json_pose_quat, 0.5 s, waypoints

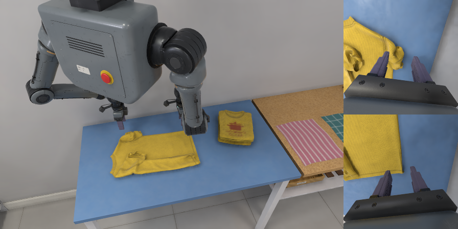R 378 -61 903, 0 0 -100, 77 64 0, 47. L 198 238 902, 0 0 -100, 87 50 0, 57. Base. Camera -519 -528 1895, 63 37 -68, 48 -88 -4
{"right": {"position": [0.378, -0.061, 0.903], "rotation": [0.002, -0.422, -0.907, -0.002], "gripper": 0.047}, "left": {"position": [0.198, 0.238, 0.902], "rotation": [0.001, -0.499, -0.866, -0.001], "gripper": 0.057}, "base": [0.000, 0.000, 0.000]}

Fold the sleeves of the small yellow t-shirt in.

{"right": {"position": [0.386, -0.070, 0.885], "rotation": [-0.002, -0.422, -0.907, -0.001], "gripper": 0.041}, "left": {"position": [0.211, 0.230, 0.884], "rotation": [0.001, -0.484, -0.875, 0.001], "gripper": 0.042}}
